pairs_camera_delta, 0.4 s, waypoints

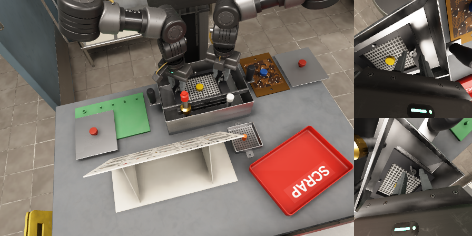R 3 -121 962, 9 50 86, -88 -37 30, 32. L 167 -162 966, 8 50 86, 90 33 -28, 32. Base. Camera 865, -9 -50 -86

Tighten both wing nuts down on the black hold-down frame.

R: position x=+2 y=+9 z=+15 rotation rx=+0.0 ry=+0.2 rz=+0.3 | L: position x=+2 y=+10 z=+17 rotation rx=+0.0 ry=+0.3 rz=+0.4 | base forward=+0 left=+0 turn_left=+0.0
